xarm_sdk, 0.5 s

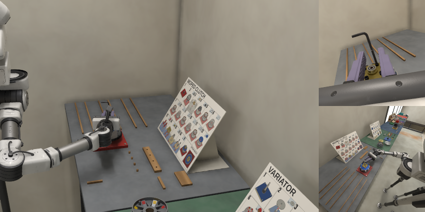R 629 -5 158, 29 96 0, 96 -29 0, 26. Base. Camera 347 -1602 903, 28 87 -40, 95 -30 3
arm.set_servo_cartesian([628.5, -5.0, 157.7, 136.2, -89.7, 117.2])
arm.set_gripper_position(197)
base.move(0.0, 0.0, 0.0)

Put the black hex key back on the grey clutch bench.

arm.set_servo_cartesian([633.7, 11.6, 156.2, 122.8, -89.8, 130.0])
base.move(0.2, 0.0, 0.0)
